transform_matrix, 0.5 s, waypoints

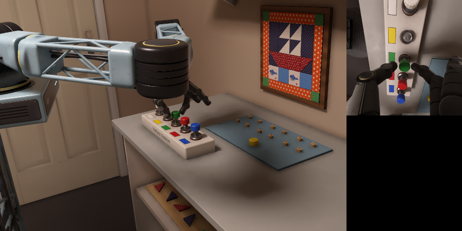R 561 157 101, 1 0 -100, 96 30 1, 35, tips 0 -30 176, 30 117 164, 0 28 178, -30 121 160. Base. Camera 351 -1066 541, 15 93 -35, 98 -19 -8
matrix: -0.296 0.955 0.006 0.561 0.955 0.296 0.000 0.157 -0.002 0.006 -1.000 0.101; gripper: 0.035; thumb: 0.000 -0.030 0.176; index: 0.030 0.117 0.164; middle: 0.000 0.028 0.178; ring: -0.030 0.121 0.160
base: 0.000 0.000 0.000

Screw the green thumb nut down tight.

matrix: -0.897 0.442 0.002 0.561 0.442 0.897 -0.004 0.156 -0.004 -0.003 -1.000 0.101; index: 0.030 0.125 0.157; ring: -0.030 0.124 0.158
